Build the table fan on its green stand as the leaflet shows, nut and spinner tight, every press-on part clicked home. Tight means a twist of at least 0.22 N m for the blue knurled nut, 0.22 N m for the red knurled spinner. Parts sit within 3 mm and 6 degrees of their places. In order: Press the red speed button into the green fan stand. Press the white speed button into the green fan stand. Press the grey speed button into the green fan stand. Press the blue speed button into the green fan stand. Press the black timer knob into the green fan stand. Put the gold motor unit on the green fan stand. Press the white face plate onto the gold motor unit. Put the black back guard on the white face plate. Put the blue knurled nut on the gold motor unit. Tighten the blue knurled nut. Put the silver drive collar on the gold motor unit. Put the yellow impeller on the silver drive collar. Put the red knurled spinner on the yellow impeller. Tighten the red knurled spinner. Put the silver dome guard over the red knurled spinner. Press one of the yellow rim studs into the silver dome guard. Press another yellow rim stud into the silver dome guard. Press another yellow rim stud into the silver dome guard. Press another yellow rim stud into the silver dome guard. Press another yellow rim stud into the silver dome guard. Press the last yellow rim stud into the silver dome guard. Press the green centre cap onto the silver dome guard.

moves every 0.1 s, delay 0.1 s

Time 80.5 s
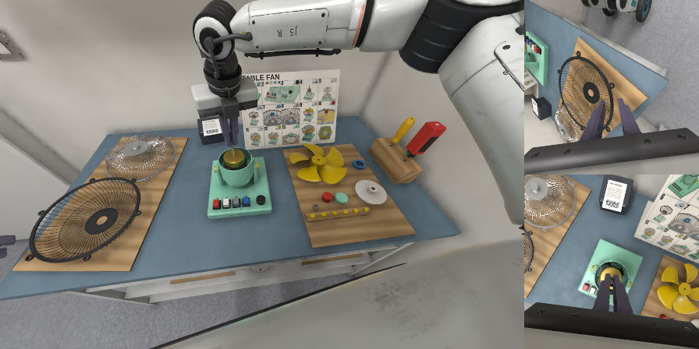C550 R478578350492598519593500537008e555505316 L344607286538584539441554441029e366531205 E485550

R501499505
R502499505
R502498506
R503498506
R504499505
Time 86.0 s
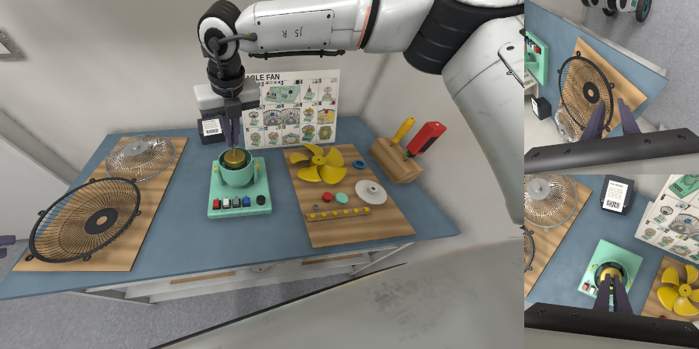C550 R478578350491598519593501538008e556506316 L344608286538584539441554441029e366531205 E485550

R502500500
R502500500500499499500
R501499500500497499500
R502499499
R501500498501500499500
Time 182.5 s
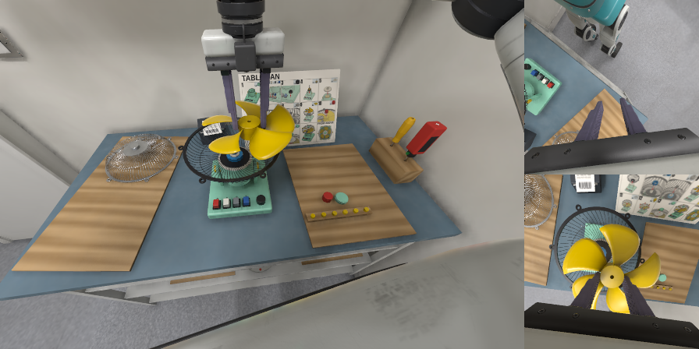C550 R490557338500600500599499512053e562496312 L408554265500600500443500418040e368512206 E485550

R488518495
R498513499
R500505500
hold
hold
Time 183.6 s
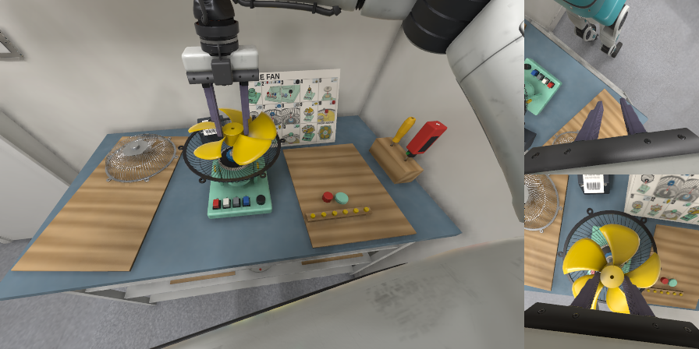C550 R481564344500600499599500512053e548501313 L408554265500600500443500418040e368512206 E485550

R498503505
R499505500
R500506500
R500504500
hold
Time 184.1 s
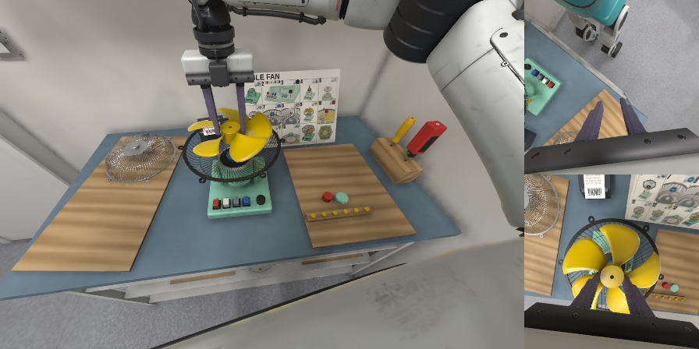C550 R479566346500600500599500512053e547502314 L408554265500600500443500418040e368512206 E485550

hold
R500512500
R500524500
R500525500
R500519500
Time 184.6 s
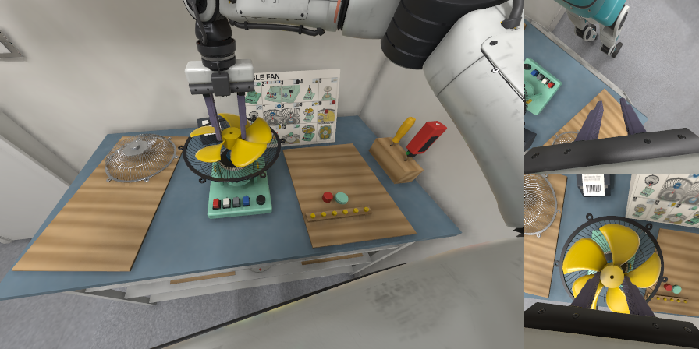C550 R479572346500600500599500512053e547504315 L408554265500600500443500418040e368512206 E485550

R500510500
hold
hold
R500500500500500500510
R500500500500500500509
hold
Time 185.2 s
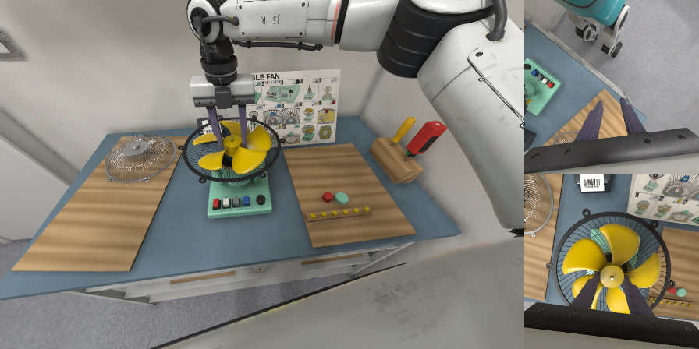C550 R479577346500600500599500512061e548507315 L408554265500600500443500418040e368512206 E485550

hold
hold
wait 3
R501487500
R503473500500501500500
R517464500500505500500
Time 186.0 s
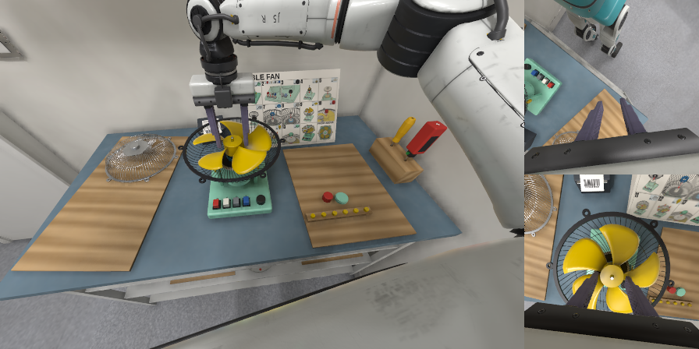C550 R480573346500600500599500512062e548504315 L408554265500600500443500418040e368512206 E485550

R534463501500510500486
R550474501500514500500
R559487501499516500500e553489493
R562495501499517500500e554493491
R558498501499517499500
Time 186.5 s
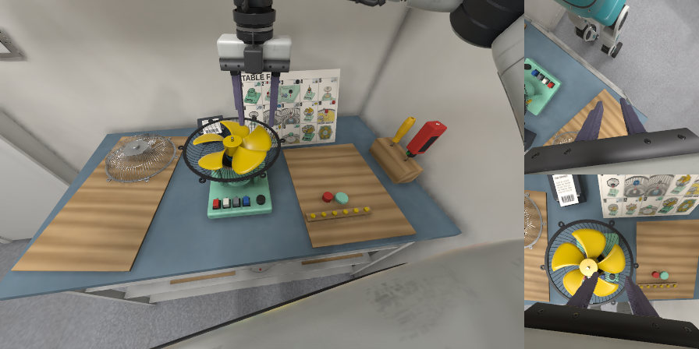C550 R503559347499600501599501488048e573497311 L408554265500600500443500418040e368512206 E485550

R545500501499513499500
R531501501499508499500
R516501500499504499500
hold
hold
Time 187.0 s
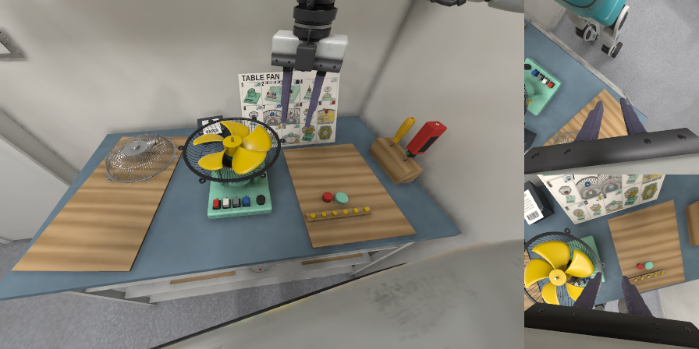C550 R521560347500600500596500471048e585498308 L408554265500600500443500418040e368513206 E485550

hold
hold
B499500505
B497500513
B495500523
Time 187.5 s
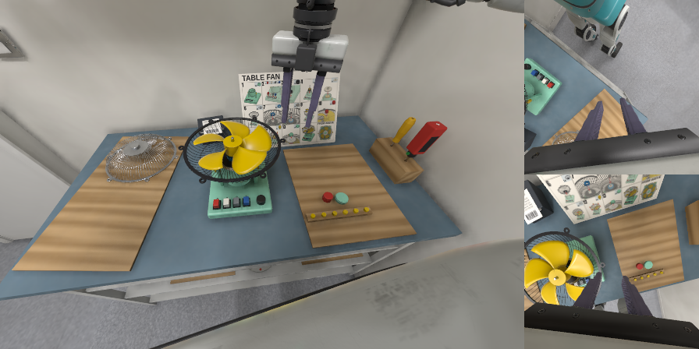C550 R521560347500600500596500471048e585498308 L408554265500600500443500418040e368512206 E485550

R499499500 B493500532
L499500499 B491500541
R499500500 B489499549
L500500499 B488499556
B486499563
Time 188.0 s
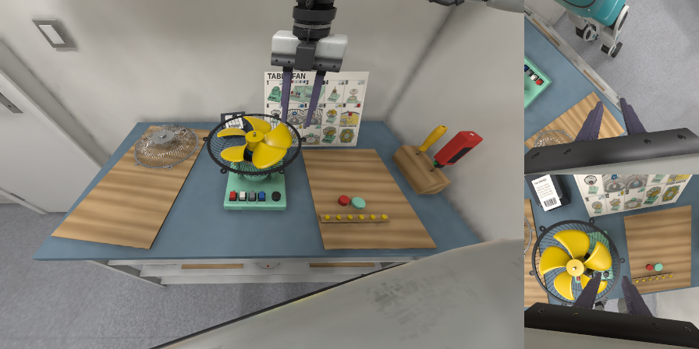C550 R521560347500600499596500471048e585498308 L408554265500600500443500418040e368513206 E485550

B485499568
R499499499 B484499572
L500500499 B484499575
B483499578
B483499579
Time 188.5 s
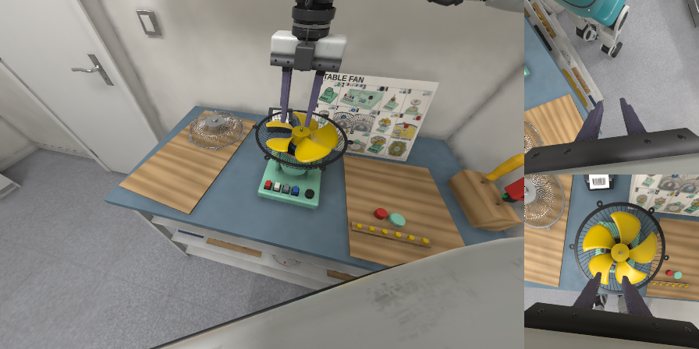C550 R521559347500600499596500471048e582498310 L408554265500600500443500418040e369513201 E485550

R500500500 B483499579
B483499578
B483499576
B484498572
B485499567
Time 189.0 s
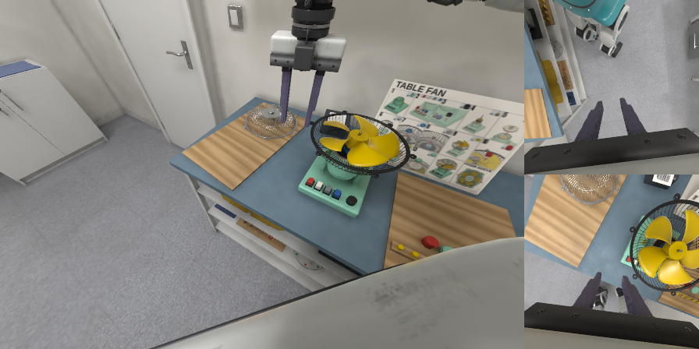C550 R521559347500600499596500471048e584498308 L408554265500600500443501418040e368513206 E485550

B487499562
B488499556
B490499548
R501500500 B491500540
L500500501 B493500532
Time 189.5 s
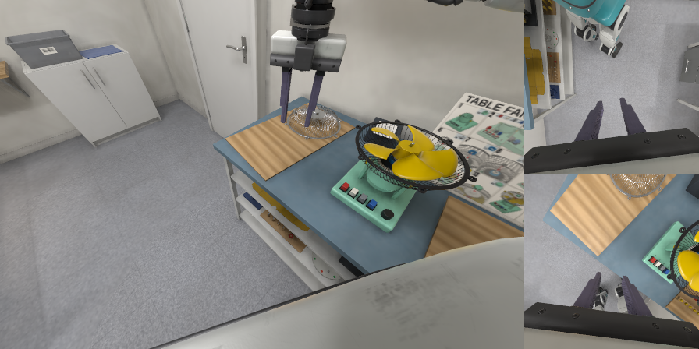C550 R521559347500600500596500471048e583498309 L408554265500600501443501418040e368513204 E485550

R501500500 L500500501 B495500523
B497500513
R502501501 L501500502 B501500504
B509500500
R500501501 L500500501 B520500500
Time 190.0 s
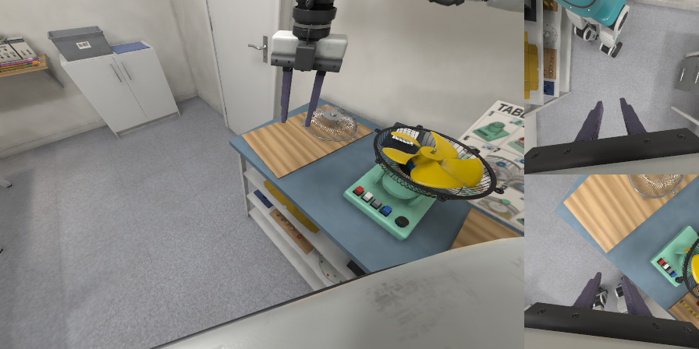C550 R521559348500600500596500471048e585498309 L408554265500600501443501418040e368513208 E485550

B532500500
B543500500
B551500500
B558500501
B562500501
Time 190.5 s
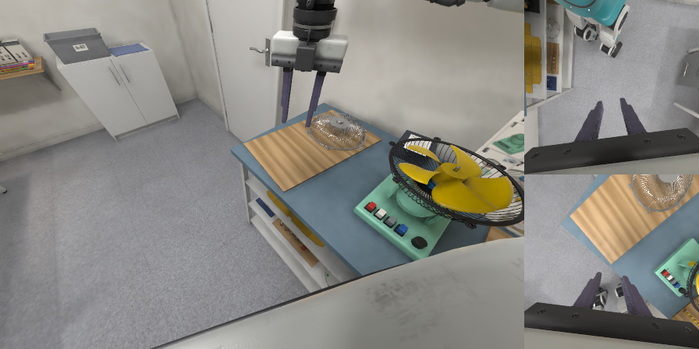C550 R521559347500600500596500471048e584498312 L408554265500600500443500418040e367513210 E485550

B563500500
B561500500
B557500500
B551500500
B544500500
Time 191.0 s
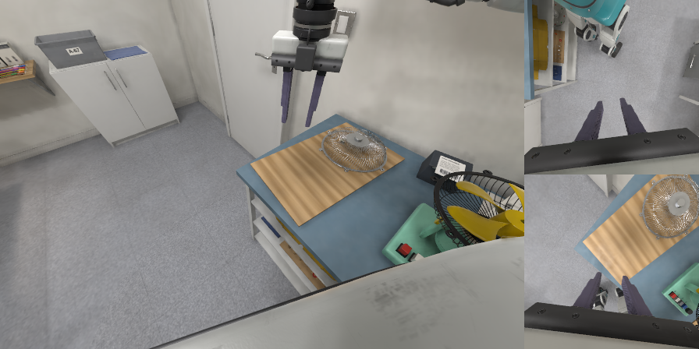C550 R521560347500600499596500471048e584498310 L408554265500600500443500418040e368512209 E485550

B534500500
B522500500
B509500500
B501500497
B499500490
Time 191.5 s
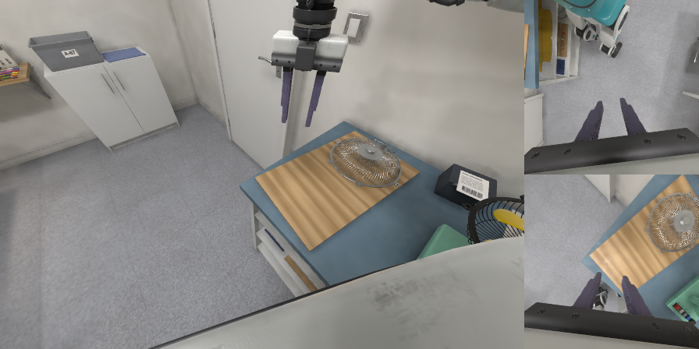C550 R521560347500600499596500471048e585498308 L408554265500600500443500418040e368512206 E485550

B500500481
B500500473
R501500500 L501500501 B500500465
B501500457
R501500500 B501500450
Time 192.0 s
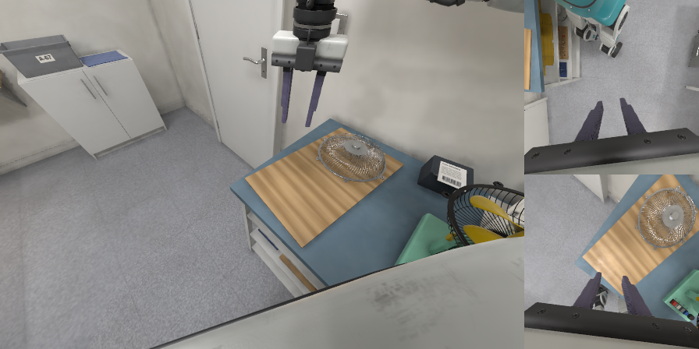C550 R521559347500600500596500471048e587498307 L408554265500600500443500418040e368512209 E485550

R501501501500501500500 B500500444
L500500501 B500500438
B500500433
B500500428
B500500425
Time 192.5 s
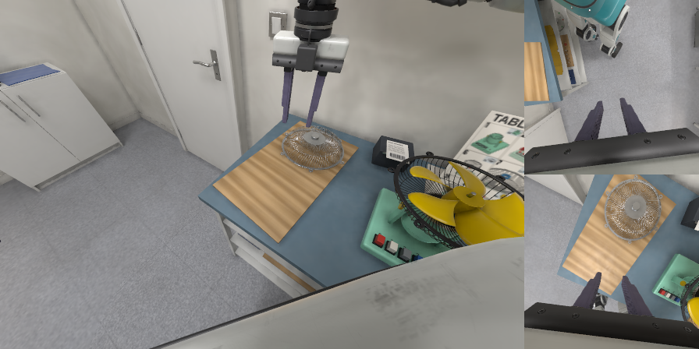C550 R522560347500600500595500470048e588498306 L408554265500600500443500418040e368512211 E485550

B500500423
B500500421
B500500419
R501500500 B500500419
B500500421
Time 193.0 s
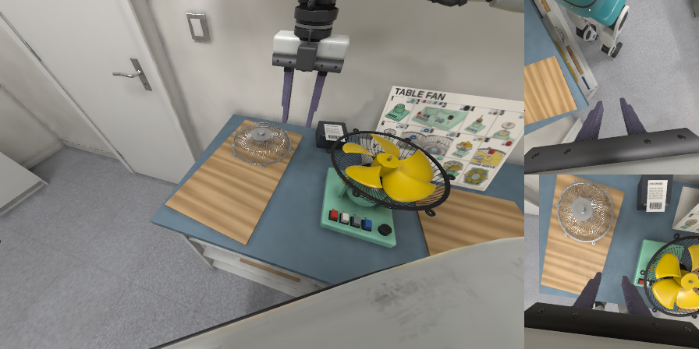C550 R522560347500600500595500470048e589498305 L408554265500600500443500418040e368512211 E485550

B500500423
L500500500 B500500425
B500500429
B500500433
R499500500 B500500438
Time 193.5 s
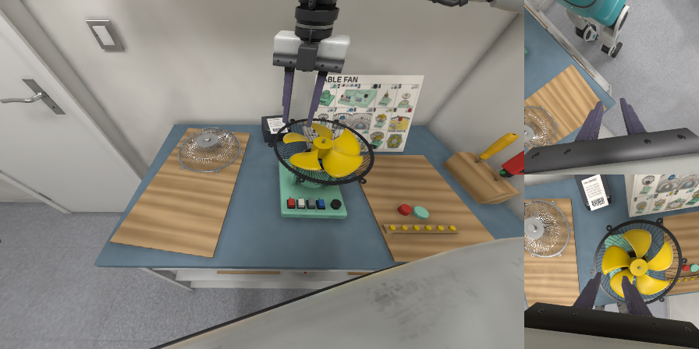C550 R522560347500600500595500470048e586498308 L408554265500600500443500418040e368512207 E485550

B500500444
B500500451
B500500458
L500500499 B500500465
R499499500 B500500473
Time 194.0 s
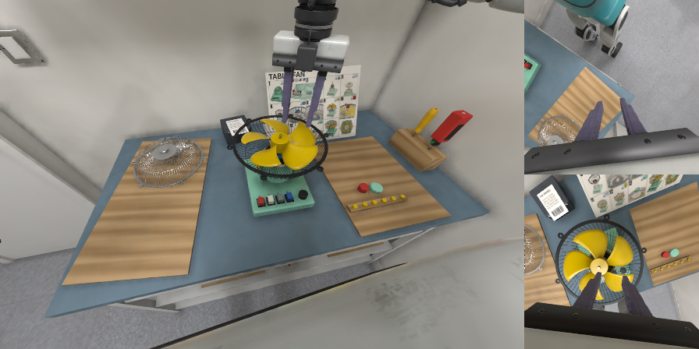C550 R522560347500600500595500470048e587498307 L408554265500600500443500418040e368512208 E485550

B500500482
R499500500 L499500500 B500500490
R499500500 L499500499
hold
hold
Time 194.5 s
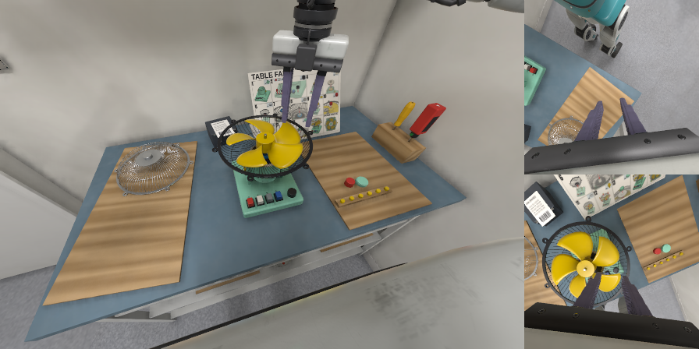C550 R521559347500600500595500470048e585498308 L408554265500600500443500418040e368513206 E485550

hold
hold
R511506497500489500500 L498505511499510499508
R524512493500477500500 L496511524498521498500
R537519492500466500500 L495516536496531497500
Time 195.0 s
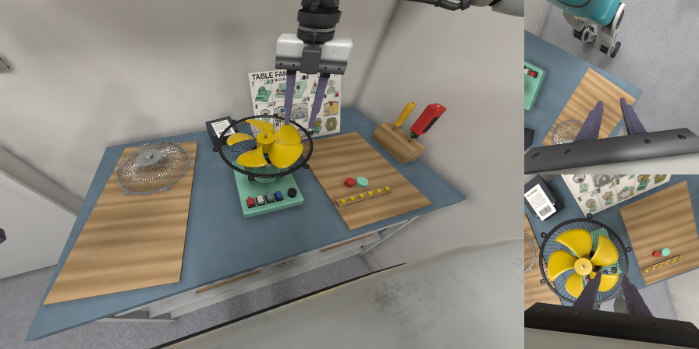C550 R526562346500600500599500487048e591500307 L407557270502600498431500427040e369511210 E485550

R545523491500458500500 L493519545495539496500
R548526491500455500500 L492521548494543497500e510488547
R549526493500454500500 L492522549495545498500e514490552
R549526497499453500500 L492522550495545500500e518495555
R548527501499453499500 L492523550495544501500e523499556
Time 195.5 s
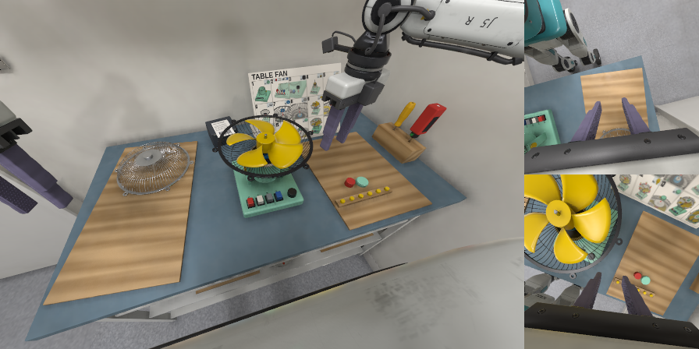C550 R553576342499600500575500566048e613514297 L403568296500599484400500499048e375507237 E485550

R548529506500453499500 L492523550494544502500e527503554
R547530511500454500500 L492522550495544503500e529507550
R543537513500457500500 L492521550496545504500e531509546
R538546513500462499500 L492522551496545505500e532511540
R528552510500473499500 L492522551497544506500e531512534
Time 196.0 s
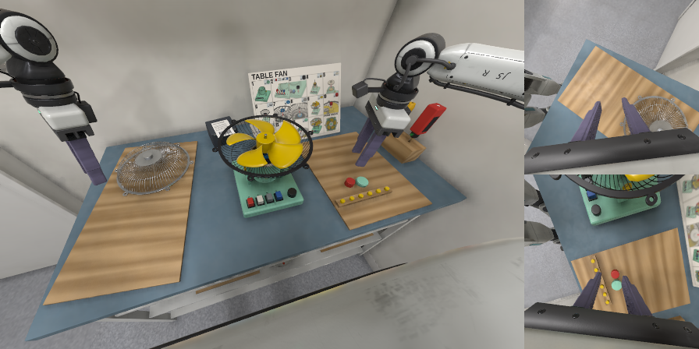C550 R575593347499600500509500600048e621522289 L398579320482596480427501569048e388510260 E485550

R517553507500483500500 L491522550498544507500e528512527
R508543503501491500500 L491521550499545507500e522514520
R502529501 L491521551500545507500e517514515
R499514500 L491521551502545507500e510512509
L492521551503545507500e504513505
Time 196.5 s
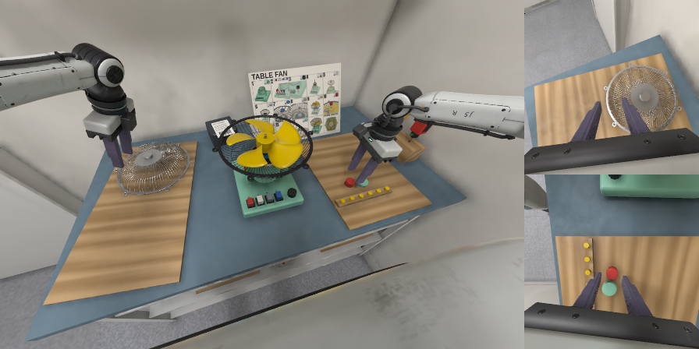C550 R582616350500600500486500599048e622528289 L393593351461592504512501599048e404519276 E485550

L492521550504544507500e499513501
R500499500500500500500 L493520547505542506500
R500500500 L494515537504533505500
L495510526504523503500
L498505515503512501500
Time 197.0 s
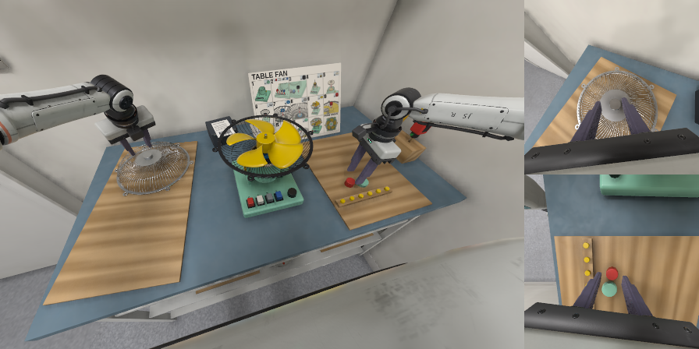C550 R582616350500600500486500599048e622528289 L390602372465587534571501570048e403527276 E485550

L499501505502504500500
hold
hold
R499511500
R499522501
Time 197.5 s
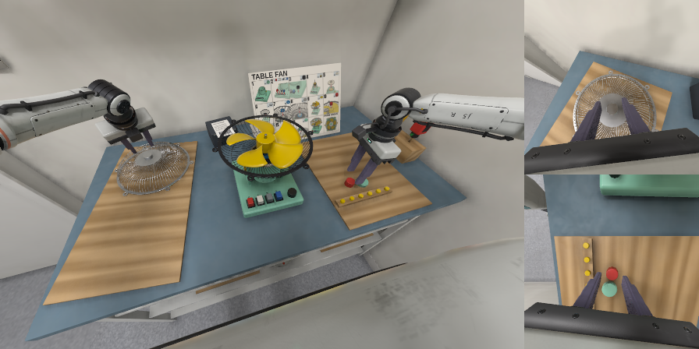C550 R581618350500600500486500599048e621529290 L390603373466586537574500568048e402527276 E485550

R500525501
R500521500
R500512500
hold
R500500500
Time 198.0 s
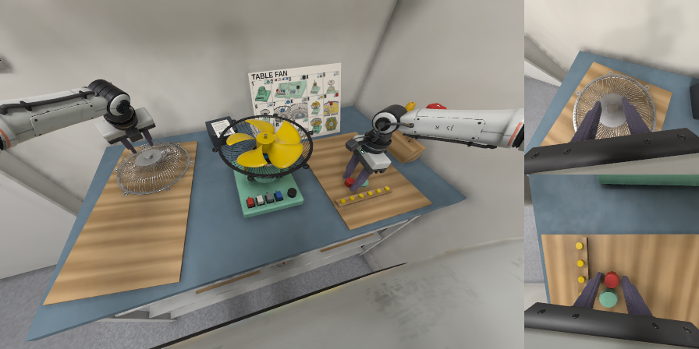C550 R581626350500600500486500599048e620531292 L389603373466586537574500568048e402527276 E485550

R500500500500500500472
hold
hold
hold
hold
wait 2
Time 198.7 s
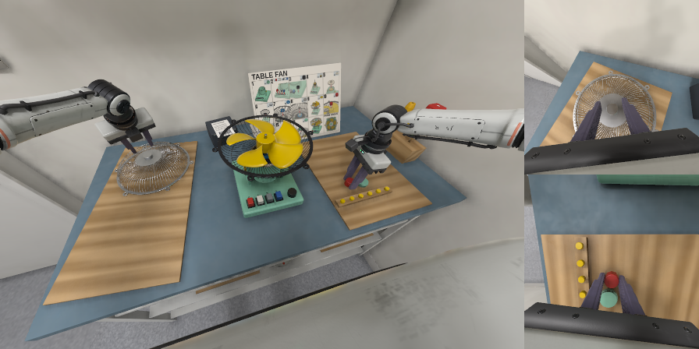C550 R581627350500600500486500599032e620531292 L390603373466586537574500568048e402527276 E485550

hold
R500487500
R499472500500499500500
R497456500500497500500e503487495
R494445500500495500500
R488440501499491500500
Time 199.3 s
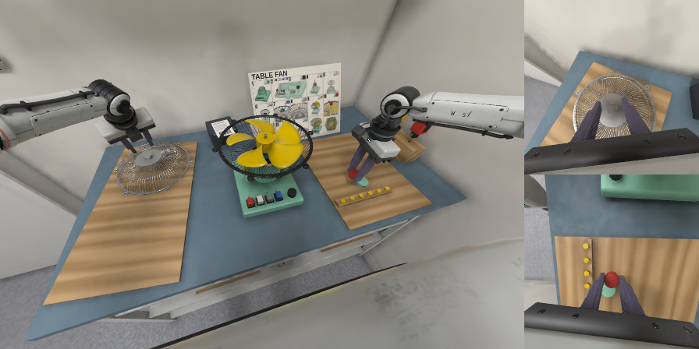C550 R580612350500600500483499598032e621528290 L389603373466586537574500568048e402527276 E485550

R482441501499487500500
R474444502499481499500
R466448503499474499500
R457455504500467500500e475476522
R450464504500462500500
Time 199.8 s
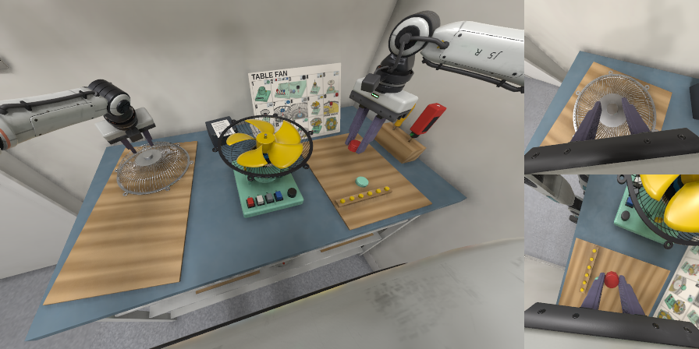C550 R566581351500600500448500585032e617519294 L390603373466586537573500568048e402527276 E485550

R444473504500458500500
R441482505500456500500
R440489505500455500500
R440493505500454501500
R440495505500454501500e453494520
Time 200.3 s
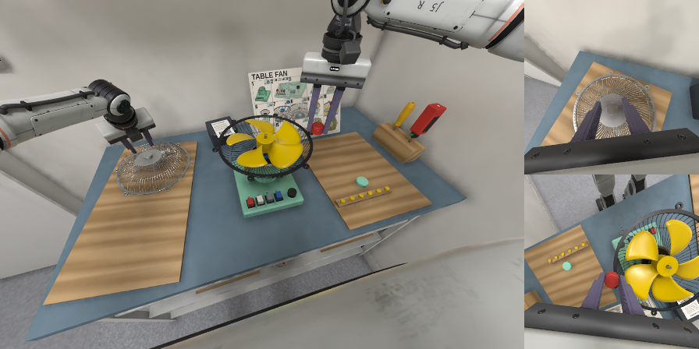C550 R535569353501600499402501519032e597510308 L390603373466586537573500568048e402527276 E485550

R440495505500454501500e450494517
R441496505501455501500
R445499505501458501500
R459503504501468500500
R474505503501480501500
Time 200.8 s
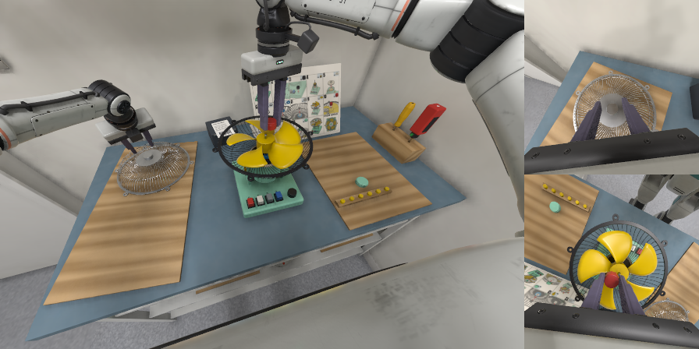C550 R503568356501600499420500440032e569509317 L390603373466586537573500568048e402527276 E485550

R488504502501490501500
R496501501
hold
R500500500500500500500
hold
hold
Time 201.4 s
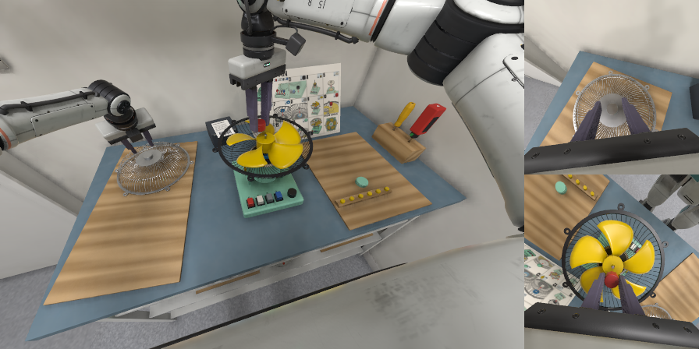C550 R498569356500600500429500430032e562510317 L390603373466586537574500568048e402527276 E485550

R509502492
R515504485
R511504489
R504503496
R500504500
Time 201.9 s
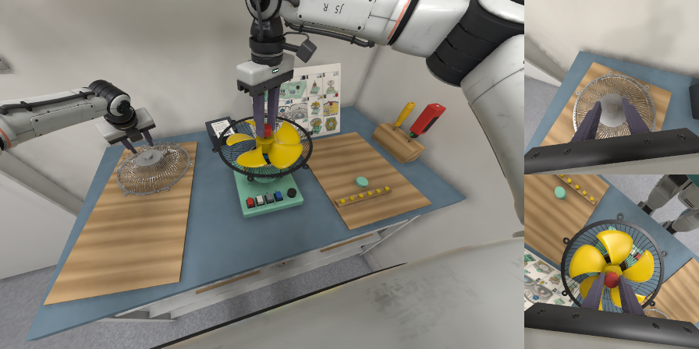C550 R502571352500600500429500430032e568511317 L389603373466586537573500568048e402527276 E485550

R500505500
R500505500
R500505500500504500500
R500504500500524500500
R500502500500545500500e500494498
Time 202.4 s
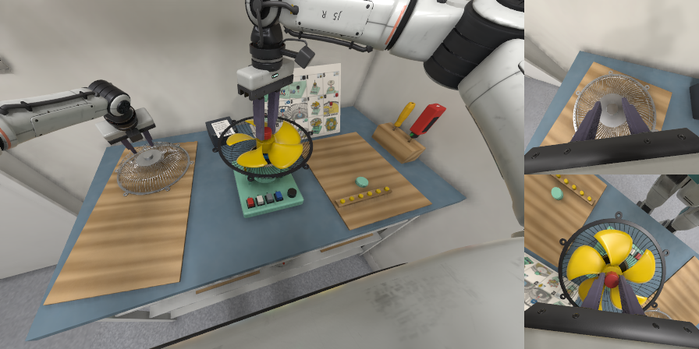C550 R502573352500600500419500442032e569511317 L390603373466586537573500568048e402527276 E485550

R500501500500555500500
R500501500500556500500
R500501500500556500500
R500501500500557500500
R500501500500557500500e500492497
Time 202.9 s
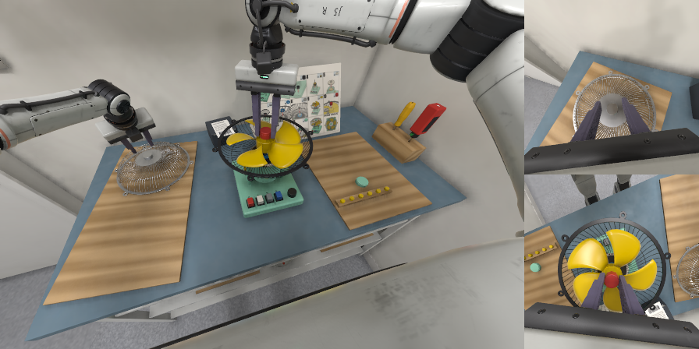C550 R502573352500600500410500543032e568508317 L390603373466586537574500568048e402527276 E485550

R500501500500557500500
R500501500500557500500
R500501500500557500500
R500501500500556500500e498491497
R500501500500556500500
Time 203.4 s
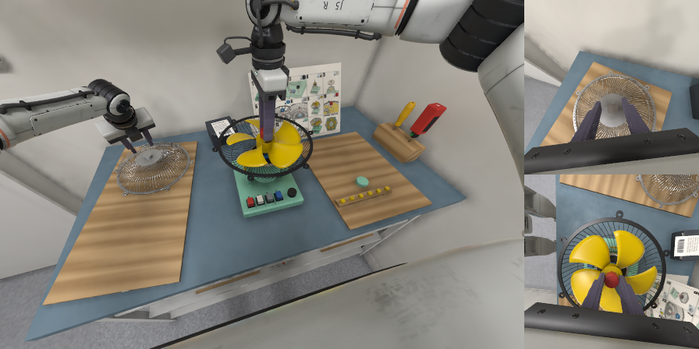C550 R502573352500600500486500599032e568505315 L389602373466586537574500568048e402527276 E485550

R500501500500557500500
R500501501500557500500
R500501501500557500500
R500501501500557500500e497490496
R500501501500557500500
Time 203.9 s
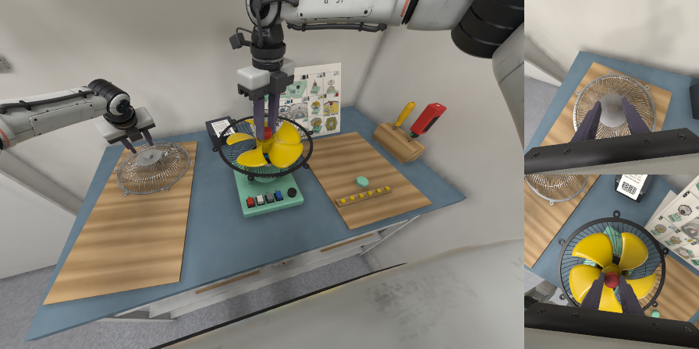C550 R502573352500600500581500559032e567501314 L390602373466586537573500568048e402527276 E485550

R500501501500557500500
R500501501500556500500
R500501501500556500500
R500501501500557500500e494488495
R500501501500557500500
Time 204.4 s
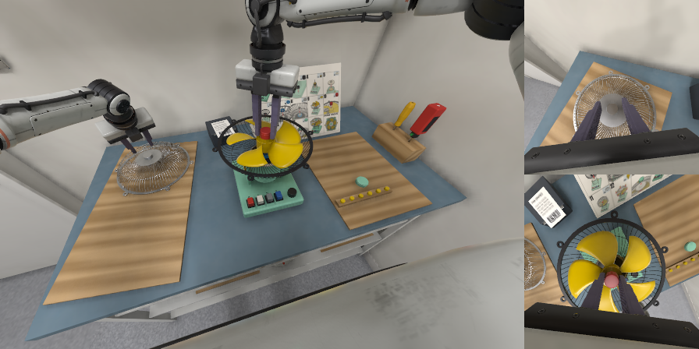C550 R502573352500600500590500456032e565496312 L389602373466586537573500568048e402527276 E485550

R500501501500557500500e498496498
R500501501500557500500
R501501501500557500500
R500501500500553500500
R500501500500532500500
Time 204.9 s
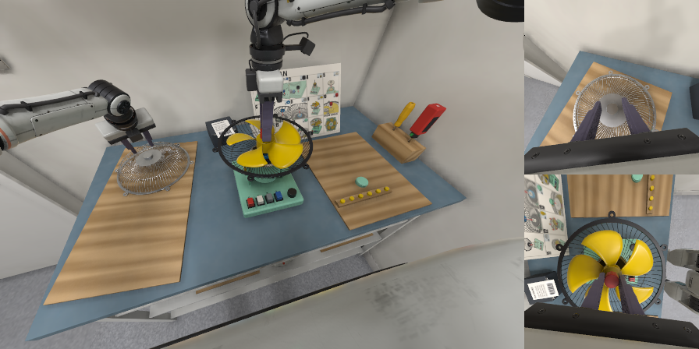C550 R502573352500600500503500400032e563492310 L390603373466586537574500568048e402527276 E485550

R501501500500511500500
hold
hold
R500501500500499500512
hold
hold
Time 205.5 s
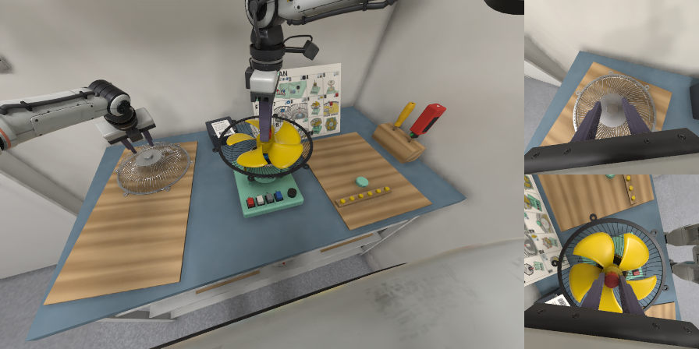C550 R502573352500600500484500401033e562490309 L390603373466586537574500568048e402527276 E485550

hold
R500499500500496500500
R500499500500475500500
R500499501500453500500
R500499500500443500500
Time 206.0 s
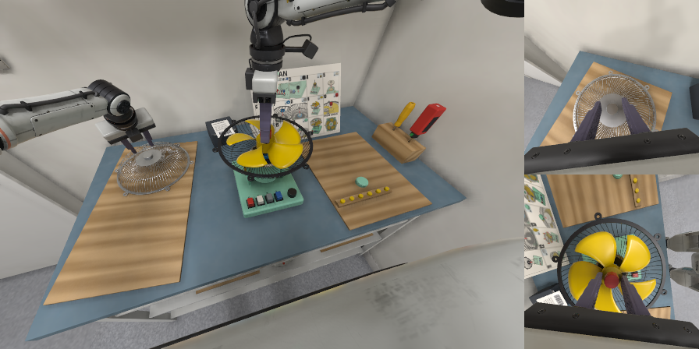C550 R502573352500600500500500400044e562491309 L390603373466586537574500568048e402527276 E485550

R500500500500442500500
R500500500500442500500
R500500500500441500500
R500500500500441500500
R500500500500442501500e503507503
